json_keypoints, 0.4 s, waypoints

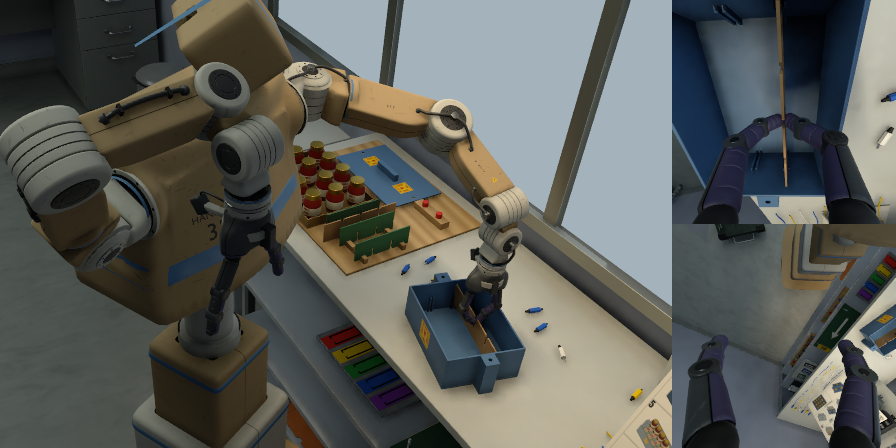R 266 -222 510, 0 0 -100, 0 100 0, 126, tips 0 -74 146, 0 74 147. L 431 400 75, -2 -1 -100, 68 73 -2, 0, tips 0 7 145, 0 -7 145. Base. Camera 741 -852 1222, -39 71 -59, 85 53 7
{"right": {"points": [266.6, -221.8, 630.2, 266.2, -294.9, 510.2, 266.4, -148.8, 510.2], "thumb": [0.0, -74.4, 146.1], "index": [0.0, 73.6, 146.7]}, "left": {"points": [433.0, 401.3, 194.5, 437.4, 407.0, 74.3, 423.8, 392.4, 74.7], "thumb": [0.0, 6.8, 145.1], "index": [0.0, -7.3, 145.5]}, "base": [0.0, 0.0, 0.000]}

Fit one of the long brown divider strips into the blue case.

{"right": {"points": [266.4, -221.9, 630.3, 266.0, -294.8, 510.2, 266.3, -148.7, 510.3]}, "left": {"points": [432.9, 400.8, 177.2, 437.7, 406.8, 57.0, 424.1, 392.1, 57.4], "thumb": [0.0, -2.2, 140.8], "index": [0.0, 6.4, 139.2]}, "base": [0.1, 0.0, 0.000]}
